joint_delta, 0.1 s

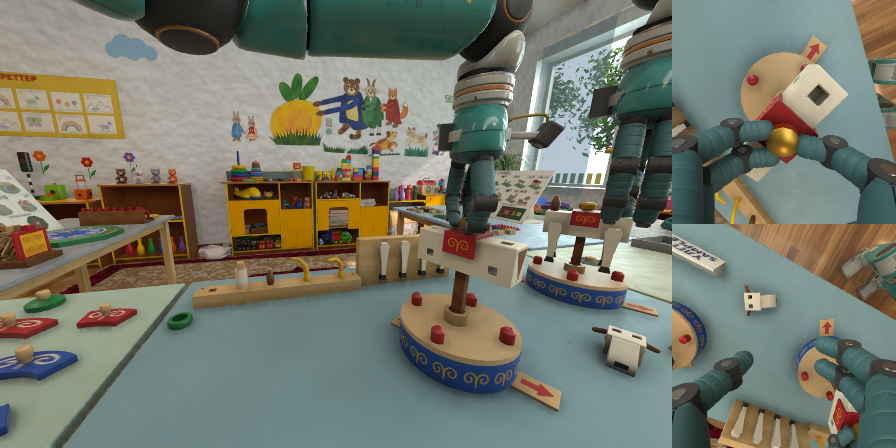R joints 100 80 -64 103 100 -95 -93, 500 -291 213, 0 0 -100, -76 65 0, 55, tips 0 -36 146, 12 35 147, -12 35 147. L joints 118 15 -72 62 -88 93 -117, 510 -124 176, 1 0 -100, -99 16 -1, 12, tips 0 16 129, 12 -16 131, -12 -10 129. Torso joints 413. Base. Head 6 12. Camera 193 10 250, 97 11 -21, 11 -99 0

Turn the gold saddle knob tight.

R500500500500500500500501t500501500i500500500m500500500 L500498500497500500484488t500482488i500519489m500510494 B500500500
